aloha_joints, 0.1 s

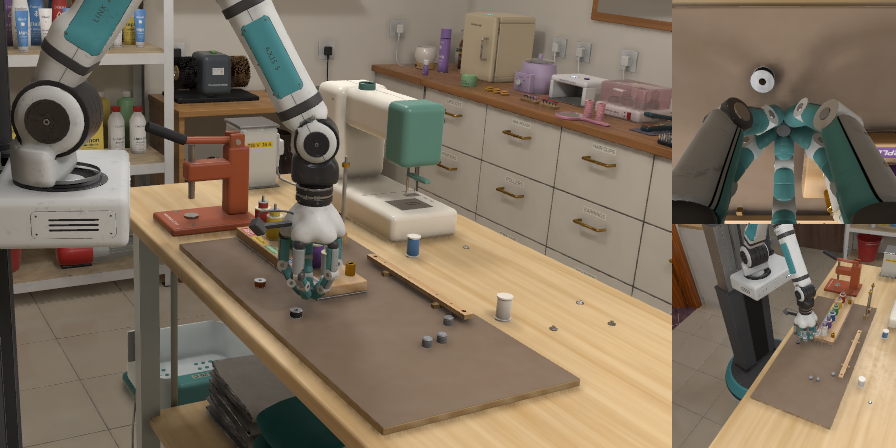R joints 12 22 128 0 30 -64, 456 -81 850, 0 0 -100, 60 80 0, 10, tips 0 -14 146, 13 -4 146, 7 10 146, -8 11 146, -13 -4 146. Torso joints 653. Camera 179 -1447 1410, 21 93 -31, 98 -21 5
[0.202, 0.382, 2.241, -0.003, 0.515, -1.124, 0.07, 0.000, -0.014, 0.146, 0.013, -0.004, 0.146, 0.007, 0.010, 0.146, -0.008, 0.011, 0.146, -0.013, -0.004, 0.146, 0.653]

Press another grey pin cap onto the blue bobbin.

[0.125, 0.267, 2.352, 0.000, 0.522, -1.050, 0.00, 0.000, -0.003, 0.140, -0.001, 0.000, 0.138, -0.001, -0.003, 0.137, 0.000, -0.001, 0.138, 0.002, 0.001, 0.137, 0.653]
